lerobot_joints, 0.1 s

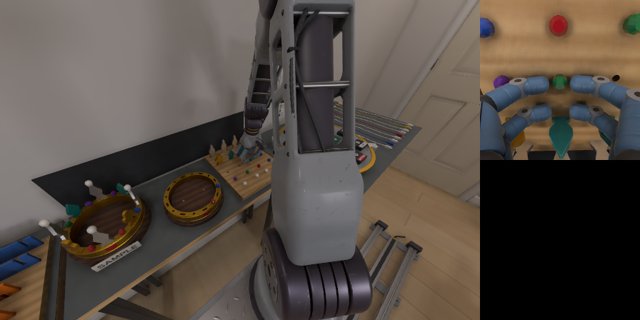R joints 31 28 118 7 29 -127, 739 -244 3, 10 0 -99, 0 100 0, 21, tips 18 -19 130, 18 19 130, -18 18 130, -18 -18 130. Torso joints 344. Camera 301 139 487, 60 -46 -65, -61 -79 0
{"j1.pos": 31.0, "j2.pos": 27.8, "j3.pos": 118.2, "j4.pos": 6.8, "j5.pos": 29.1, "j6.pos": -127.1, "grip.pos": 17, "thumb_x.pos": 18.4, "thumb_y.pos": -18.6, "thumb_z.pos": 130.3, "index_x.pos": 18.4, "index_y.pos": 18.6, "index_z.pos": 130.4, "middle_x.pos": -18.4, "middle_y.pos": 18.3, "middle_z.pos": 130.4, "ring_x.pos": -18.4, "ring_y.pos": -18.2, "ring_z.pos": 130.4, "t1.pos": 344.2}

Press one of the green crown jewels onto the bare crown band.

{"j1.pos": 30.9, "j2.pos": 28.1, "j3.pos": 118.3, "j4.pos": 6.9, "j5.pos": 28.6, "j6.pos": -127.0, "grip.pos": 17, "thumb_x.pos": 18.4, "thumb_y.pos": -18.9, "thumb_z.pos": 130.7, "index_x.pos": 18.4, "index_y.pos": 19.1, "index_z.pos": 130.5, "middle_x.pos": -18.4, "middle_y.pos": 19.0, "middle_z.pos": 130.3, "ring_x.pos": -18.4, "ring_y.pos": -18.9, "ring_z.pos": 130.3, "t1.pos": 344.2}
